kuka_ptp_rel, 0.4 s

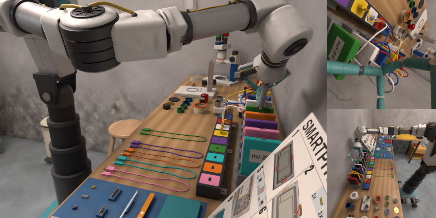R joints 78 28 -68 66 115 -73 -56, 710 1 183, -3 76 -65, 6 65 76, 0, tips 0 -4 164, 6 2 168, -8 2 167. Torso joints 376. Base. Camera 611 -766 409, -23 90 -36, 97 25 -1

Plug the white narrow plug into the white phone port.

PTP_REL {A1 0.48, A2 0.49, A3 -0.44, A4 1.48, A5 -0.85, A6 1.22, A7 3.13}
